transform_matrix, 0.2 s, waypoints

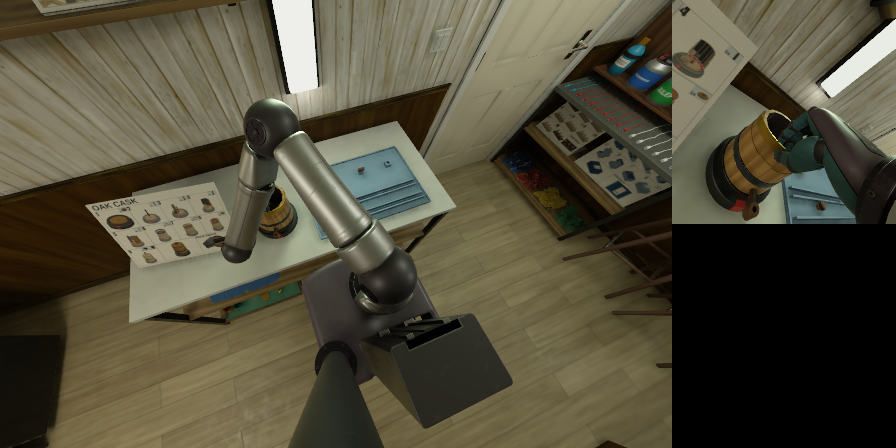R 464 267 195, 37 -19 -91, 89 -20 41, 3, tips 15 37 125, 20 58 126, 4 53 125, -14 53 123, -27 51 109. Base. Camera -1 134 918, 41 -15 -90, -35 -94 0
matrix: 0.258 0.891 0.374 0.464 0.961 -0.198 -0.191 0.267 -0.096 0.409 -0.908 0.195; gripper: 0.003; thumb: 0.015 0.037 0.125; index: 0.020 0.058 0.126; middle: 0.004 0.053 0.125; ring: -0.014 0.053 0.123; little: -0.027 0.051 0.109
base: 0.000 0.000 0.000

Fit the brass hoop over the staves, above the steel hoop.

matrix: 0.258 0.894 0.367 0.463 0.961 -0.200 -0.189 0.267 -0.096 0.402 -0.911 0.193; gripper: 0.016; thumb: 0.015 0.032 0.125; index: 0.021 0.062 0.125; middle: 0.004 0.064 0.125; ring: -0.012 0.063 0.122; little: -0.028 0.063 0.109
